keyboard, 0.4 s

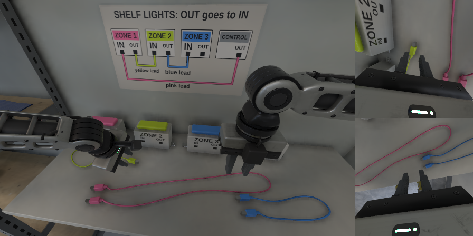R 145 306 211, 0 100 0, 99 0 -12, 28. L -175 405 320, 11 91 40, -24 42 -88, 28. Base. Head -3 36. Camera 452, 0 59 81, 100 0 0

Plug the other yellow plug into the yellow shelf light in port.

L> d1 f14 w7 x9
